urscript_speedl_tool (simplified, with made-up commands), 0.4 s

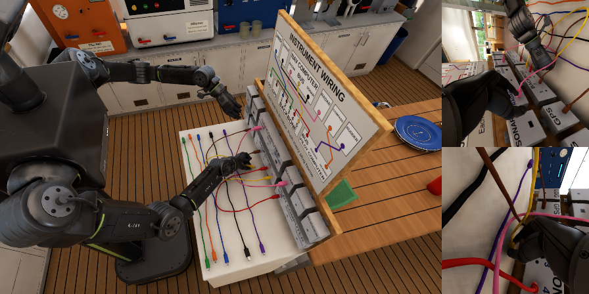R 121 850 494, 71 70 -9, 13 0 99, 3, tips 12 29 104, 13 51 105, 5 38 52, -9 36 47, -18 35 43. L 65 648 627, 68 72 16, -23 0 97, 14, tips 13 -20 105, 13 -58 105, 5 -37 63, -8 -34 56, -18 -33 50. Base. Camera 1661, -1 82 58, 100 1 0

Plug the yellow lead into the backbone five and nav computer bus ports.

right: speedl(in_tool([-0.011, -0.001, -0.009, 0.00, 0.00, 0.00]), a=5)
right: rq_move(255)
right: set_thumb([0.003, 0.032, -0.015])
right: set_index([0.007, -0.030, -0.017])
right: set_middle([0.000, -0.003, 0.002])
right: set_ring([0.000, 0.000, 0.000])
right: set_little([-0.001, 0.000, 0.003])
left: speedl(in_tool([0.000, 0.000, 0.000, 0.00, 0.00, 0.00]), a=5)
left: rq_move(209)
left: set_thumb([0.000, 0.000, 0.000])
left: set_index([0.000, 0.000, 0.000])
left: set_middle([0.000, 0.000, 0.000])
left: set_ring([0.000, 0.000, 0.000])
left: set_little([0.000, 0.000, 0.000])
set_base([0.000, 0.000, 0.000])
